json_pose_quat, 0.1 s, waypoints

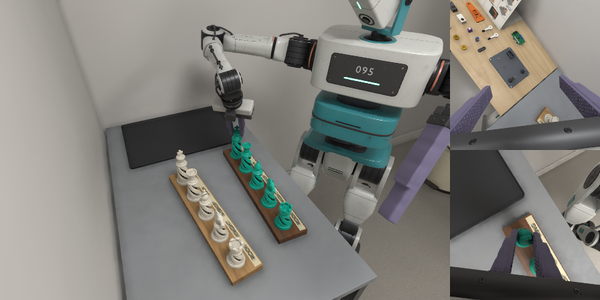R 289 -346 935, -36 -11 -93, -29 96 0, 28. L 701 187 1220, 55 -14 -82, 38 -83 40, 128. Camera 1008 80 1506, -65 -44 -62, -55 84 -1
{"right": {"position": [0.289, -0.346, 0.935], "rotation": [0.188, 0.141, -0.972, 0.028], "gripper": 0.028}, "left": {"position": [0.701, 0.187, 1.220], "rotation": [0.148, 0.922, 0.247, 0.260], "gripper": 0.128}}

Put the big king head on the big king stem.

{"right": {"position": [0.288, -0.346, 0.931], "rotation": [0.190, -0.035, -0.981, -0.006], "gripper": 0.000}, "left": {"position": [0.702, 0.186, 1.221]}}
